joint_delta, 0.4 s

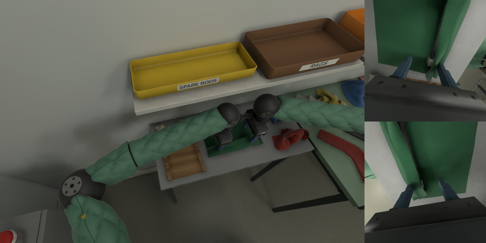R joints 88 45 -86 112 89 -92 -24, 716 -149 39, 0 0 -100, 100 3 0, 66. L joints 90 30 -89 108 90 -91 -11, 711 2 40, 0 0 -100, -100 -3 0, 66. Torso joints 457. Base. Camera 417 211 748, 52 -9 -85, -21 -98 -3

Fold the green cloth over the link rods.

R500491501476498499485500 L506495494477503505482500 T499 B500500500
